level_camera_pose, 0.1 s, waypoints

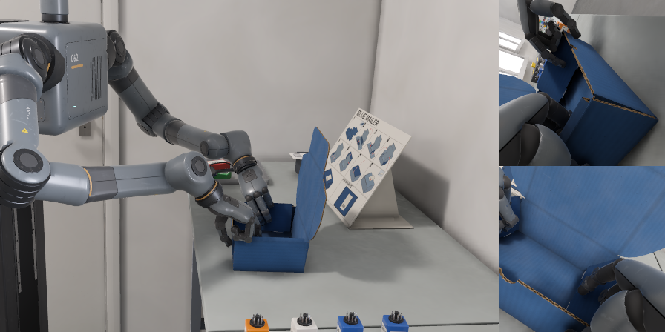R -1 542 1288, 4 98 17, 100 -5 7, 24, tips 23 30 121, 28 97 124, 6 44 73, -13 40 66. L 67 560 1501, 46 89 -1, -11 7 99, 13, tips 16 -31 123, 25 -61 122, 6 -60 122, -14 -43 56. Base. Camera 600, 1 27 96, 100 -5 0
R500635572504598517600495507024t500500500i500500500m500500500r500500500 L517640625546589499489507599013t500500500i500500500m500500500r500500500 B500500500

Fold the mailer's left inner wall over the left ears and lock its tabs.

R499639573501598519600497508019t501506500m500500501 L517644625545589498488508599000t502484496i500498500m500501499r500500501 B500500501
